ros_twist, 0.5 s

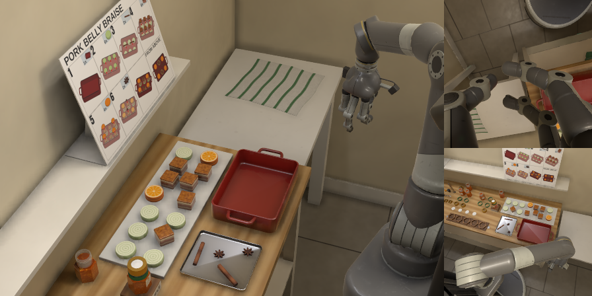R 401 -326 234, 0 0 -100, 0 100 0, 68, tips 0 -47 176, 30 -14 162, 0 45 178, -30 -14 162. Base. Camera -219 1076 1376, 48 -59 -65, -78 -62 -1

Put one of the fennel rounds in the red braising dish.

twist: {linear: {x: -0.001, y: 0.000, z: -0.078}, angular: {x: 0.00, y: 0.00, z: 0.00}}
gripper: {position: 0.069}
thumb: {thumb_x: 0.000, thumb_y: 0.000, thumb_z: 0.000}
index: {index_x: 0.000, index_y: -0.006, index_z: -0.013}
middle: {middle_x: 0.000, middle_y: 0.000, middle_z: 0.000}
ring: {ring_x: 0.000, ring_y: -0.006, ring_z: -0.013}
cmd_vel: {linear: {x: 0.000, y: 0.000}, angular: {z: 0.000}}
